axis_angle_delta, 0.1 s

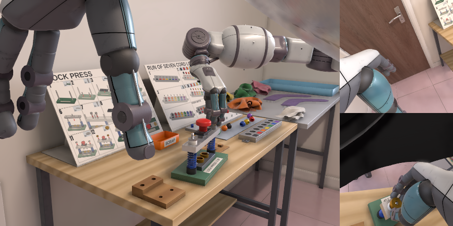R 715 -264 137, 0 -2 -100, -67 75 -1, 20, tips 19 38 153, 34 78 155, 9 78 154. L 599 429 306, 0 0 -100, -100 0 0, 119, tips 22 14 152, 30 -130 154, 6 -130 154. Base. Camera 396 625 387, 45 -86 -24, -88 -47 2

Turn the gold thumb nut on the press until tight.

right position: -0.1 -0.1 0.1; rotation: 0.05 -0.02 -1.00 21.5; gripper: 0.5; thumb: 0.5 1.7 -0.5; index: -0.1 -0.9 -0.2; middle: 0.0 -0.8 -0.3
left position: -0.1 0.0 0.0; rotation: 0.97 -0.10 0.21 0.1
base: 0.0 0.0 0.0
